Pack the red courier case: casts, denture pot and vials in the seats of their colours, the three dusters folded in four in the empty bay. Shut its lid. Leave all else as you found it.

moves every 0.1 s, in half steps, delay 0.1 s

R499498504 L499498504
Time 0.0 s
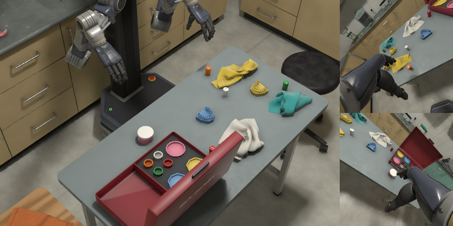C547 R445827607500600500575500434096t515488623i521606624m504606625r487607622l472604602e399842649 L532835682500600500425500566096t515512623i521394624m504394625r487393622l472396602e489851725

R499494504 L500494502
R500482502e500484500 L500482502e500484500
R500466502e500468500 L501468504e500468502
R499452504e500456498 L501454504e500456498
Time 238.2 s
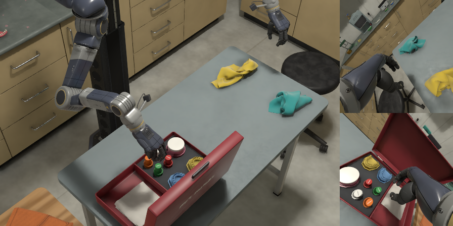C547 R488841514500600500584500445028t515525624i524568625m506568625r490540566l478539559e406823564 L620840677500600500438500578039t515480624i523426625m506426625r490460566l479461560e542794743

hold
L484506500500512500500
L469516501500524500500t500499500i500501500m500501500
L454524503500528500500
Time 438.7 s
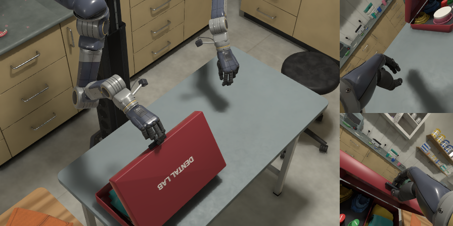C547 R492814509535588467564452440007t515536624i523558625m506558625r490541563l478539557e417836580 L559850620500600500459500591020t515471624i524436625m507436625r490459566l479461560e561791722

hold
R497504503500500500500t500501500
R492506507497500497500
R486510512496500495500t500499500i500501500m500501500
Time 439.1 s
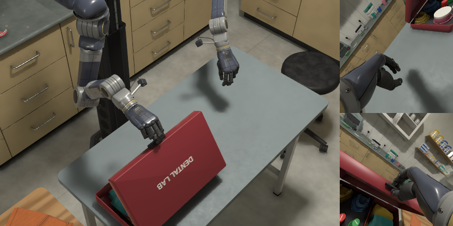C547 R492814510536587466564451440007t515536624i523557625m506558625r490541562l479540556e418836582 L559850620500600500459500591020t515471624i524436625m507436625r490459566l479461560e561791722

R482514516495500494500t500498500i500503500m500503500
R479518519493500492500t500496500i500504500m500504500
R476522521492500491500t500496500i500505500
R473526524492500491500
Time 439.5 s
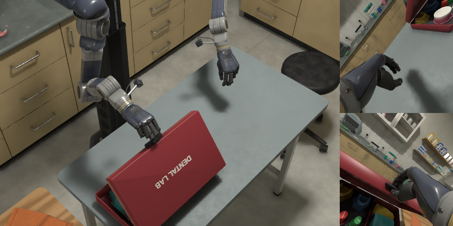C547 R488817513540584463561446443011t515534625i523559625m506561625r490541562l479540556e420840594 L559850620500600500459500591020t515471624i524436625m507436625r490459566l479461560e561791722

R473530524492500494500i500503501
R473532524492500494500i500503501
R473536524493500492500t500497500i500505501m500502500r500500501l500500501
R474540522495500494500i501506501m500503501r500500502l500500502
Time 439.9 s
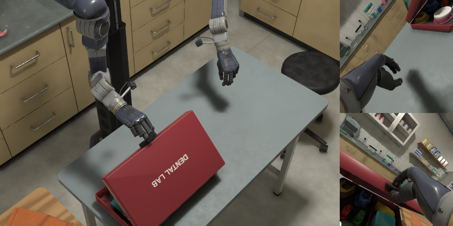C547 R483823518545579457558438446016t515531625i523561625m506562625r490541562l479540556e429842614 L559850620500600500459500591020t515471624i524436625m507436625r490459566l479461560e561791722

R476542521495500494500i501506501e556484563
R475546520495500494500i502506501r500500502e555480556
R477550520493498492500i501506501l500499501
R479554519495498494500i501506501
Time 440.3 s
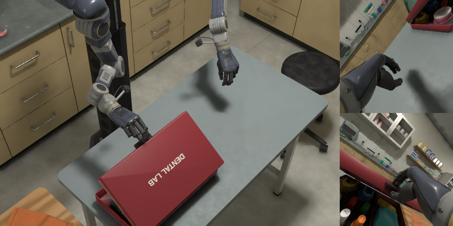C547 R477831523549574453554432450021t515528625i523564625m506565625r490541564l479540558e441838629 L559850621500600500459500591020t515471624i524436625m507436625r490459566l479461560e561791722

R481556517496500496500m501501500r500499501l500499501
R484556515496500496500i502507502m501502500
R487554512497498497500t500498500i502509502m501504500
R489552509497498497500i501510502m500504500
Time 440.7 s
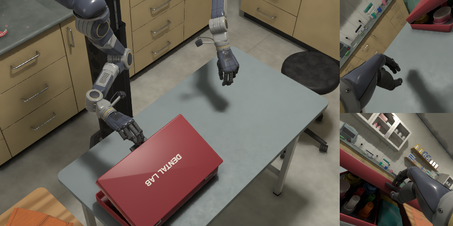C547 R472841527552568449550427453021t515528625i523564624m507565625r490540566l479539559e448834636 L559850621500600500459500591020t515471624i524436625m507436625r490459566l479461560e561791722

R491550508497498497500i501510502
R491548508499498496500m499500500e511498498
R492546507i501507501
R494542505499500498500m500499500
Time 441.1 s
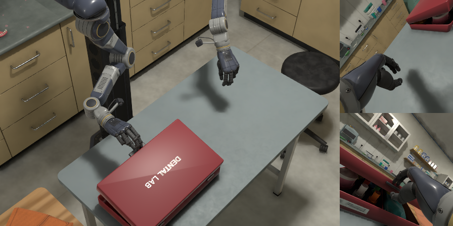C547 R470852530555566448548425455027t515527624i524568626m506568625r490540566l479539559e450833637 L559850620500600500459500591020t515471624i524436625m507436625r490459566l479461560e561791722

R497540505
R498536504500498500500i501506501
R498532501i501506501
R500528500
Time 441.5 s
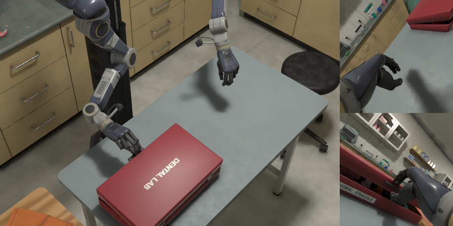C547 R469860531555565447547424456027t515526624i524568625m506568625r490540566l479539559e451833637 L559850620500600500459500591020t515471624i524436625m507436625r490459566l479461560e561791722

R500522500499498498500
hold
hold
R502500499
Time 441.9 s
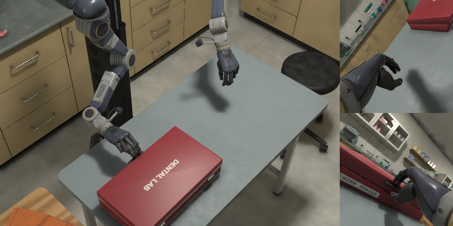C547 R468865531556564447547423457026t515526624i524567625m506567625r490540566l479539559e450834636 L559850620500600500459500591020t515471624i524436625m507436625r490459566l479461560e561791722

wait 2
R498502501i502506501
R495506504
R497508503
R498508501
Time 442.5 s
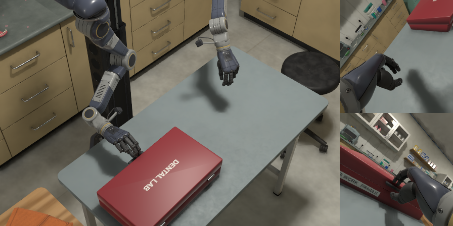C547 R468865532556564447547423457028t515526624i525570626m506567625r490540566l479539559e451834636 L559850620500600500459500591020t515471624i524436625m507436625r490459566l479461560e561791722

R500510500i500502501
R499510498
R499508498i499500500e487504501
R499508498e484504503
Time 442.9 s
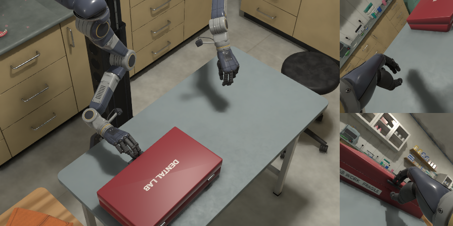C547 R468867532556564447547423457028t515526624i525570626m507568625r490540566l479539559e450834635 L559850620500600500459500591020t515471624i524436625m507436625r490459566l479461560e561791722

R499508498503500500500i499499500
Ri500498500m500498500
Ri500497499m500497500
Ri500497499m499496500
Ri500496499m499495500
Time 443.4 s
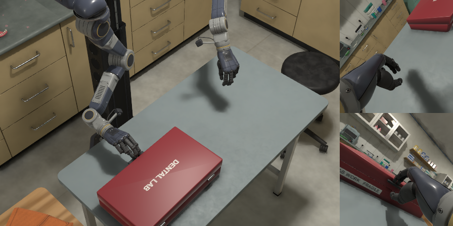C547 R468867532556564447547423457029t515526624i524569626m506570626r490540566l479539559e449834636 L559850621500600500459500591020t515471624i524436625m507436625r490459566l479461560e561791722

hold
Rt500499500i499497499m500496499 Lt500504500i500496500m500496500
R497500500m500496499 Lt500505500i500495500m500495500
R496492501t500498500i499499500 Lt500503500i500497500m500496500
R493484504m500497499 Lt500507500i500493500m500493500
R490474506501500502500t500496500i500504500m500503499 Lt500504500i500497500m500497500
